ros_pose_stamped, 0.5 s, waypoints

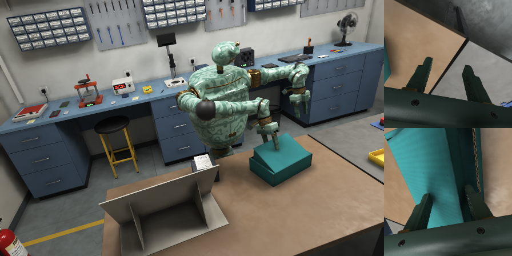R 492 -11 113, 38 -1 -92, -92 0 -38, 54. L 397 308 152, 21 1 -98, -1 100 1, 51. Base. Camera 1195 -749 785, -80 37 -47, 48 87 -14
right_pose: {position: {x: 0.4915, y: -0.0114, z: 0.1128}, orientation: {x: -0.694, y: 0.694, z: -0.140, w: 0.136}}
right_gripper: {position: 0.0545}
left_pose: {position: {x: 0.3974, y: 0.3080, z: 0.1521}, orientation: {x: -0.006, y: 0.995, z: 0.005, w: 0.103}}
left_gripper: {position: 0.0506}
base: {forward: 0.0000, left: 0.0000, turn_left: 0.000}

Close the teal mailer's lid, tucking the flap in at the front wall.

right_pose: {position: {x: 0.4722, y: -0.0122, z: 0.1000}, orientation: {x: -0.707, y: 0.708, z: -0.004, w: 0.005}}
right_gripper: {position: 0.0920}
left_pose: {position: {x: 0.3979, y: 0.3079, z: 0.1521}, orientation: {x: -0.006, y: 0.995, z: 0.006, w: 0.103}}
base: {forward: -0.0001, left: 0.0000, turn_left: 0.000}
